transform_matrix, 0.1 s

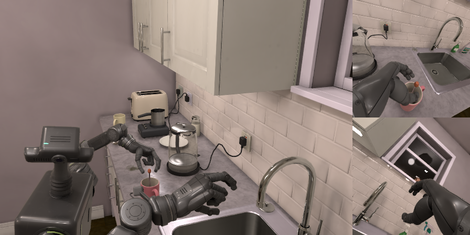R 501 -222 356, 82 26 -51, 48 16 86, 60, tips 15 9 124, 24 84 126, 6 84 125, -10 40 66, -22 39 60. L 308 307 150, 18 -71 -67, -97 -25 0, 42, tips 15 -18 124, 24 -75 126, 6 -75 125, -10 -40 66, -22 -39 59. Base. Camera 345 -878 800, 6 94 -33, 100 -6 0
right matrix: -0.303 0.482 0.822 0.501 0.953 0.158 0.259 -0.222 -0.005 0.861 -0.508 0.356; gripper: 0.060; thumb: 0.015 0.009 0.124; index: 0.024 0.084 0.126; middle: 0.006 0.084 0.125; ring: -0.010 0.040 0.066; little: -0.022 0.039 0.060
left matrix: 0.174 -0.967 0.185 0.308 -0.652 -0.253 -0.714 0.307 0.738 0.004 -0.675 0.150; gripper: 0.042; thumb: 0.015 -0.018 0.124; index: 0.024 -0.075 0.126; middle: 0.006 -0.075 0.125; ring: -0.010 -0.040 0.066; little: -0.022 -0.039 0.059
base: 0.000 0.000 0.000

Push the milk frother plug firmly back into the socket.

right matrix: -0.303 0.485 0.820 0.501 0.953 0.159 0.259 -0.222 -0.005 0.860 -0.510 0.356; index: 0.024 0.085 0.126; little: -0.021 0.039 0.060
left matrix: 0.174 -0.967 0.185 0.307 -0.652 -0.253 -0.714 0.307 0.738 0.004 -0.675 0.153; index: 0.024 -0.076 0.125; little: -0.021 -0.039 0.059
